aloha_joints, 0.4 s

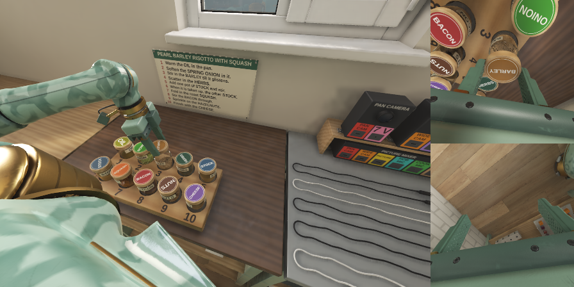R joints 58 115 -129 102 116 -14 -36, 29 -605 729, 0 -1 -100, -1 100 -1, 110. L joints 114 110 -100 134 127 -102 5, 308 415 954, 13 -17 -98, 79 62 -1, 54. Torso joints 275. Base. Head 40 45. Camera 154 52 1313, 54 45 -71, 64 -77 0
[1.998, 1.916, -1.749, 2.342, 2.210, -1.784, 0.083, 0.49, 1.016, 2.009, -2.246, 1.772, 2.028, -0.248, -0.627, 1.00, 0.275, 0.000, 0.000, 0.000, 0.699, 0.787]

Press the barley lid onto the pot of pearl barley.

[1.986, 1.919, -1.806, 2.348, 2.124, -1.710, 0.046, 0.37, 1.016, 2.009, -2.247, 1.772, 2.029, -0.248, -0.628, 1.00, 0.275, 0.000, 0.000, 0.000, 0.698, 0.787]
